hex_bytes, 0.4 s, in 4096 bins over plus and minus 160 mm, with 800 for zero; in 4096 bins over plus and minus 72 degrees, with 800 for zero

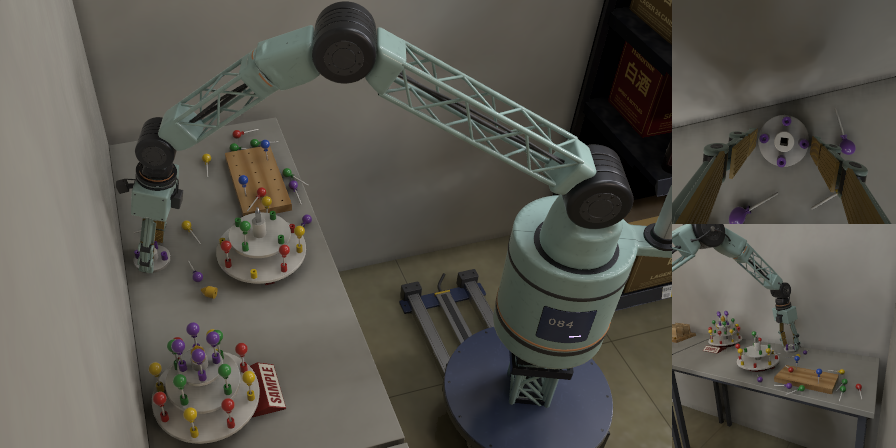R -445 1360 1328, -20 98 1, 9 0 100, 92. Base. Camera 1397, 0 69 72, 100 0 0

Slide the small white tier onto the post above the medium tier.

800800800800800800B41800800800
